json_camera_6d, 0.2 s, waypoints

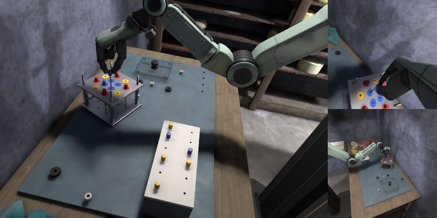R -186 -138 751, -19 75 63, -98 -8 -19, 0, tips 20 43 149, 22 69 150, 8 54 76, -14 52 67. Base. Camera 1493, 12 -75 -66
{"arm": {"position": [-0.186, -0.138, 0.751], "rotation": [0.089, 0.653, -0.752, -0.978, -0.085, -0.189], "gripper": 0.000, "thumb": [0.020, 0.043, 0.149], "index": [0.022, 0.069, 0.150], "middle": [0.008, 0.054, 0.076], "ring": [-0.014, 0.052, 0.067]}, "base": [0.000, 0.000, 0.000]}

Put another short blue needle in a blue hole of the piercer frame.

{"arm": {"position": [-0.186, -0.136, 0.754], "rotation": [0.089, 0.653, -0.752, -0.978, -0.085, -0.190], "gripper": 0.000, "thumb": [0.021, 0.052, 0.146], "index": [0.023, 0.059, 0.148], "middle": [0.008, 0.053, 0.076], "ring": [-0.014, 0.052, 0.067]}, "base": [0.000, 0.000, 0.000]}
